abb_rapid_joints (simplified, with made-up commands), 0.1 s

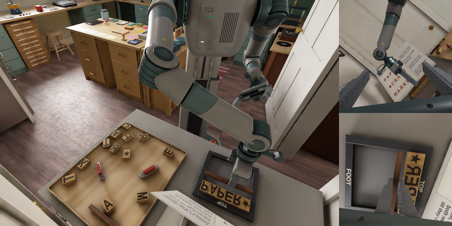R joints 82 6 -110 73 -92 68 5, 637 26 901, 0 -1 -100, 90 -44 0, 13. L joints -42 14 -4 137 111 -21 36, 360 129 1059, 83 -54 15, -32 -67 -67, 128. Torso joints 847. Base. Camera 968 -223 1530, -75 1 -66, 0 100 2
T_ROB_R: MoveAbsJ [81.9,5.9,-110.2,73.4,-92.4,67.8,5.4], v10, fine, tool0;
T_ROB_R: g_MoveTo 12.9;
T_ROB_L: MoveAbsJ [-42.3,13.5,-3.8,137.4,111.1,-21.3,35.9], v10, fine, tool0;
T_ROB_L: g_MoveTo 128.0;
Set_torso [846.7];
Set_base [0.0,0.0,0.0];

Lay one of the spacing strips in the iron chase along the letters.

T_ROB_R: MoveAbsJ [81.3,4.7,-110.5,71.1,-91.8,68.8,3.8], v100, fine, tool0;
T_ROB_R: g_MoveTo 7.8;
T_ROB_L: MoveAbsJ [-42.3,13.6,-3.8,137.5,111.1,-21.2,36.0], v10, fine, tool0;
